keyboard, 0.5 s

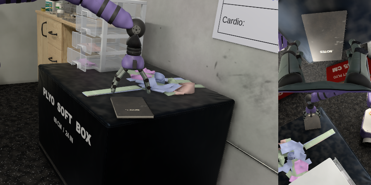R 3 384 1141, 1 100 2, 99 -1 17, 126, tips 18 -74 146, 18 74 147, -18 74 146, -18 -74 146. Camera 1068, 3 33 94, 100 -10 0

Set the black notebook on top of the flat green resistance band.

> d7 s5 k1 q2 j1
